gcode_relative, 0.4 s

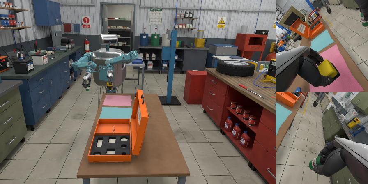R 610 -13 956, 0 0 -100, 97 -24 0, 27, tips 16 24 124, 21 66 125, 4 66 125. L 446 159 957, 0 0 -100, -87 -50 0, 44, tips 16 -15 124, 21 -74 125, 4 -74 125. Base. Camera 2293 890 1580, -92 -21 -34, -23 97 3

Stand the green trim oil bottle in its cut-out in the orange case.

T1 G91 G1 X0.0 Y0.0 Z0.0 A0.0 B0.0 C0.0 S11.5
T2 G91 G1 X0.0 Y0.0 Z0.0 A0.0 B0.0 C0.0 S29.5
T2 M100 (thumb) -1.7 0.1 0.1
M100 (base) 9.7 -19.5 1.1
